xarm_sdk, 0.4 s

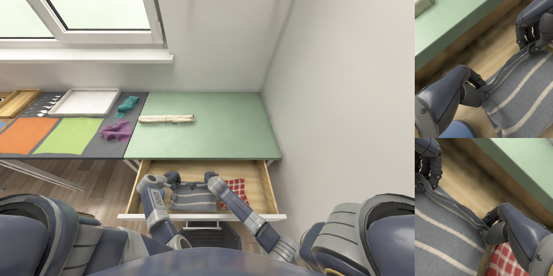R 345 0 689, -19 8 -98, 98 11 -18, 0, tips 16 42 122, 21 56 126, 4 56 125, -13 51 122, -27 52 109. L 345 169 689, -22 -19 -96, -94 29 16, 0, tips 15 -40 123, 20 -54 125, 4 -55 125, -12 -48 122, -28 -50 109. Base. Head 0 54. Camera 105 0 1496, 58 0 -81, 0 -100 0
right.set_servo_cartesian([344.6, -0.2, 688.8, -169.8, -5.7, 95.6])
right.set_gripper_position(0)
right.move_thumb(16.0, 41.8, 122.4)
right.move_index(21.2, 55.6, 125.6)
right.move_middle(3.7, 56.3, 124.9)
right.move_ring(-12.6, 50.6, 121.6)
right.move_little(-27.4, 52.1, 109.2)
left.set_servo_cartesian([345.0, 169.4, 689.0, 170.8, -13.9, -104.8])
left.set_gripper_position(0)
left.move_thumb(15.1, -39.5, 123.4)
left.move_index(20.2, -54.4, 125.5)
left.move_middle(4.0, -54.6, 125.0)
left.move_ring(-12.2, -48.1, 122.0)
left.move_little(-28.1, -50.2, 109.5)
base.move(0.0, 0.0, 0.0)
head.move(0.0, 54.3)

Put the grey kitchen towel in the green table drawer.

right.set_servo_cartesian([347.0, 0.1, 685.4, -169.9, -5.7, 95.5])
right.move_thumb(16.9, 55.5, 116.7)
right.move_index(19.8, 44.2, 121.4)
right.move_middle(4.6, 52.3, 122.7)
right.move_ring(-12.6, 51.3, 121.6)
right.move_little(-27.3, 52.0, 109.2)
left.set_servo_cartesian([347.1, 169.4, 685.6, 170.8, -13.9, -104.8])
left.move_thumb(16.7, -56.3, 116.3)
left.move_index(19.9, -43.3, 121.0)
left.move_middle(4.5, -50.0, 122.6)
left.move_ring(-12.2, -48.5, 122.0)
left.move_little(-27.9, -50.7, 109.5)
base.move(-0.1, 0.0, 0.0)
